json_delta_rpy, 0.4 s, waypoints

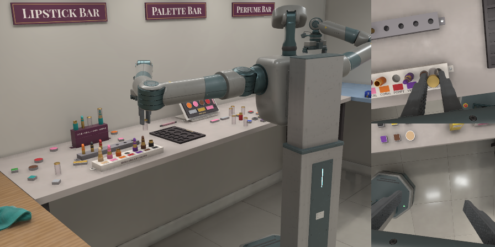R 381 -475 308, 0 0 -100, 0 -100 0, 128. L 389 577 152, 8 2 -100, 26 -97 1, 24. Base. Camera -1314 1193 622, 87 -42 -26, -45 -89 -3

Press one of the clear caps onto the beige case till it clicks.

{"right": {"position": {"x": 0.1, "y": 0.3, "z": 0.1}, "rotation": {"roll": 0.0, "pitch": -0.1, "yaw": 0.0}}, "left": {"position": {"x": -55.6, "y": 161.3, "z": -0.9}, "rotation": {"roll": 0.8, "pitch": -1.3, "yaw": 0.3}, "grip": 0.00}, "base": {"forward": 0.0, "left": -0.1, "turn_left": 0.0}}
